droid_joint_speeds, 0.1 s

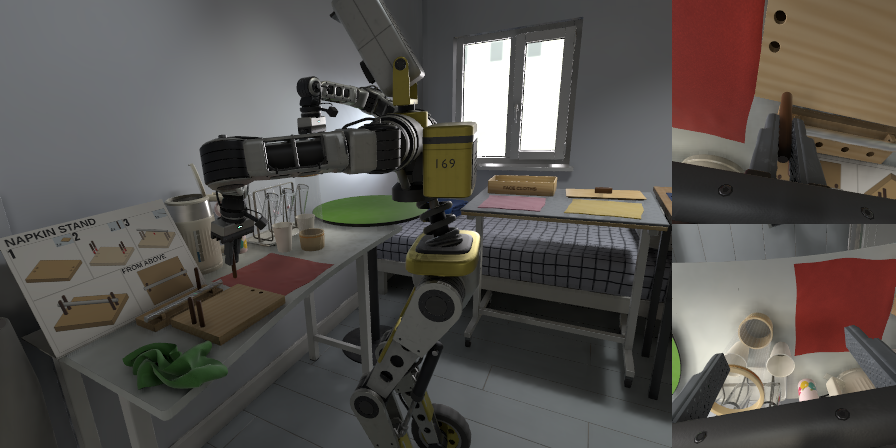R joints 116 43 -91 111 -66 98 -111, 374 -150 1107, 0 0 -100, 0 100 0, 110. L joints 92 45 -109 103 75 -64 52, 484 191 871, 24 -4 -97, 18 98 1, 11. Torso joints 409. Base. Camera -188 1001 1240, 39 -88 -28, -92 -38 -7

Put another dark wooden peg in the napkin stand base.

[-0.01, 0.00, -0.01, 0.00, -0.01, -0.01, 0.00, 0.00, -0.02, -0.03, -0.20, 0.35, -0.28, 0.08, 0.47, 1.00, 0.005, 0.000, 0.000, 0.00]
